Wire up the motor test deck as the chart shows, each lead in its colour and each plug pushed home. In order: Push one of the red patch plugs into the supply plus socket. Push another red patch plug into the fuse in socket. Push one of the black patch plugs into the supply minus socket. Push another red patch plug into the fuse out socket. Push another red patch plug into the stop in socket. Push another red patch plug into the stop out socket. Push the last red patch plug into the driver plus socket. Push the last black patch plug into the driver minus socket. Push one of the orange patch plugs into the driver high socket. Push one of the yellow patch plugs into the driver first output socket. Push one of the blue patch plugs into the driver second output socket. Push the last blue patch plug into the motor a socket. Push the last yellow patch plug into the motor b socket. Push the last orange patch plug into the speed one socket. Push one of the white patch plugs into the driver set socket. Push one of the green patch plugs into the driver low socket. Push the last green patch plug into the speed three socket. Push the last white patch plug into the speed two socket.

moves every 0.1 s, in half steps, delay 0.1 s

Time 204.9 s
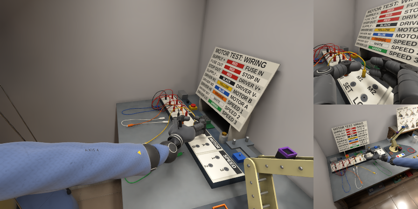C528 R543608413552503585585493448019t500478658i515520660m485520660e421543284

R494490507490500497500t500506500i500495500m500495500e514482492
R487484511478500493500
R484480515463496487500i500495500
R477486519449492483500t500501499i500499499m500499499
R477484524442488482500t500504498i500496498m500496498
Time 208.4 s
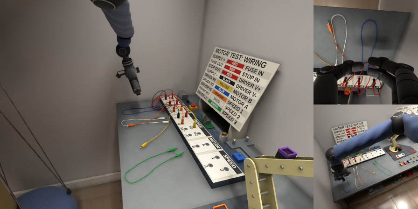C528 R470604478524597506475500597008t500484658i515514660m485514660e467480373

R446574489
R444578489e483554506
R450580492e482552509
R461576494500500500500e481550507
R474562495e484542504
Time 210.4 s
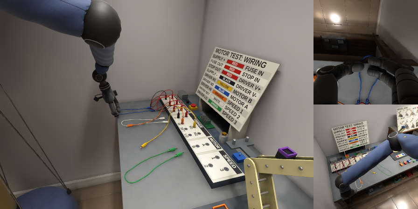C528 R436635470523597506475500597007t500485657i515515661m485514660e459504375

R481488496t500498503i500499499
R510464505t500495502i500502499m500504500e510474498
R534446510t500494500i500504498m500506500e516458498
R545446511i500505499e517460494
R550446513i500503500e516464492
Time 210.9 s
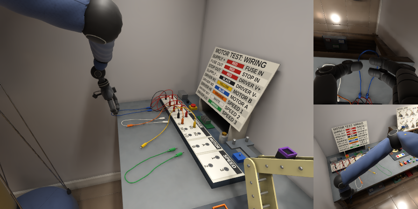C528 R437628470524597506475500597015t500480659i515518660m485518660e460501375

R547448512e514466492
R531464509e509476496
R512486504e504490499
hold
hold
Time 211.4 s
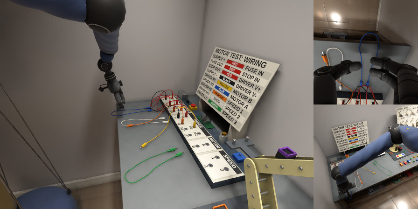C528 R445620472523597506475500597019t500478659i515520660m485520660e463494374

hold
hold
hold
R496498501
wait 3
R514480503501502504500
R536462505503502507500
R573458511502502512500
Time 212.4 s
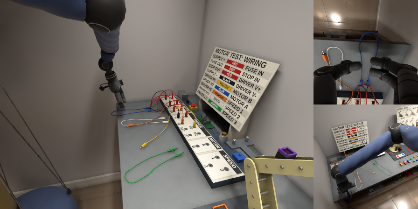C528 R447618472522597506476499597019t500478659i515520660m485520660e463493373

R598470514504502516500e513476472
R615486516505502518500e509482479
R620498516504504516500e503492492
R615512516506504515500e498504507
R607522517506502515500
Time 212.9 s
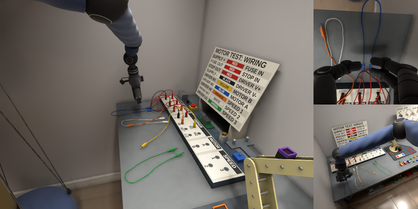C528 R471614476510599508478494597019t500478659i515520660m485520660e466488368

R579532510504502511500
R545534506503502507500
R516524502
R503508501
R496498501502500499500
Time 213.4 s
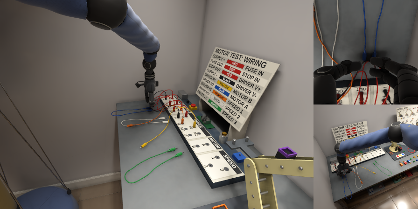C528 R489622479499599511481489598019t500478659i515520660m485520660e464491373

hold
hold
R487512499
R478526498
R475538497
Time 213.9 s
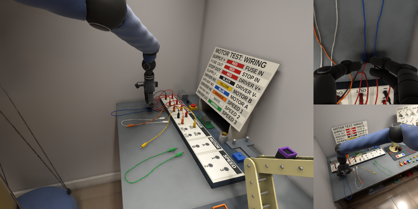C528 R488624478499599511481489598019t500478659i515520660m485520660e464492372

R480538497499500498500
R487536499
R494528500
R498522501
R498520501
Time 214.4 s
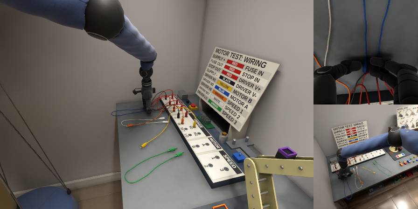C528 R485633478500599511481489598019t500478659i515520660m485520660e462498373

hold
Rm500501502
R496504500t500506500i500495500m500497502
hold
R496504501i500495500m500497502
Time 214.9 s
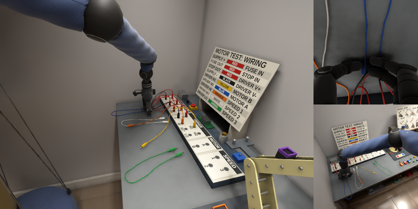C528 R485634478500599512481489597014t500481659i515518660m485517659e461500373

Rt500504500i500495500m500497501
Rt500503500i500495500m500497501
Rt500498500i500495500m500497501
Ri500494499m500497501
Ri500494499m500496501
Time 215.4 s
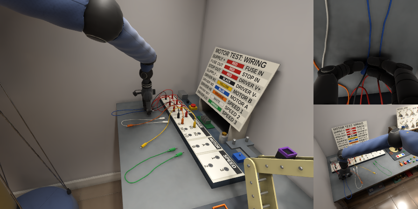C528 R485634478500599512481488597006t500484659i515513661m485513659e461500373

Ri500494499
Ri500495500m500501501
Ri500495500
Rt500502500i500499499m500500501
Rt500504499i500498498m500498500
